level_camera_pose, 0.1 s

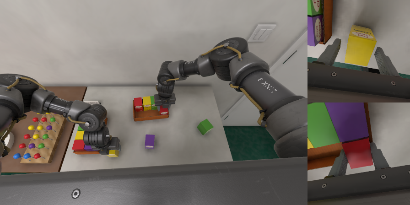R 58 707 399, 0 100 -2, 99 0 12, 46. L -215 709 165, 0 100 0, 100 0 1, 73. Base. Head -3 58. Camera 774, 0 85 53, 100 0 0
R515677350500600498599500512046 L446677291500600500600500501073 B500500500 E500500

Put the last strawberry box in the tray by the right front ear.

R515677350500600497599500513060 L446677291500600500600500501044 E500499
